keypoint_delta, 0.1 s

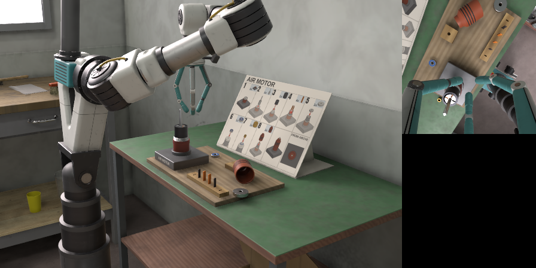R -29 382 1502, 0 100 1, -85 0 -53, 28, tips 0 -20 200, 18 10 200, -18 10 200. Camera 1424, 0 30 96, 100 0 0

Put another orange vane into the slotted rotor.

R515546454503500501496500496t500500500i500500500m499500500
